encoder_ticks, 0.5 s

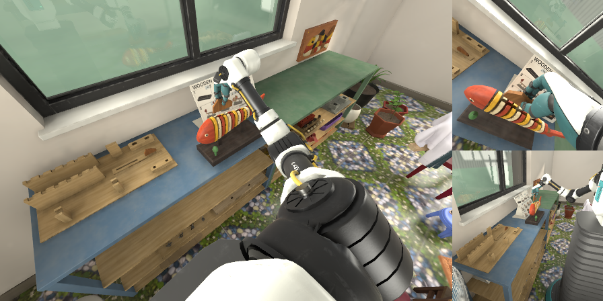R joints 33 44 88 42 -83 3, 546 -497 297, 3 2 -100, 100 -9 3, 4, tips 15 36 124, 24 55 125, 6 55 126, -10 40 62, -20 38 56. Torso joints 440. Base. Head -43 49. Camera 50 -58 740, 48 -44 -76, -68 -73 0
2427,2548,3047,2522,1106,2084,4,15,36,124,24,55,125,6,55,126,-10,40,62,-20,38,56,440,0,0,2048,1559,2605

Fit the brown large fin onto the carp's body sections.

2241,2682,3089,2712,1400,2151,0,16,46,121,23,51,124,6,49,123,-10,40,62,-19,38,56,440,0,0,2048,1559,2605
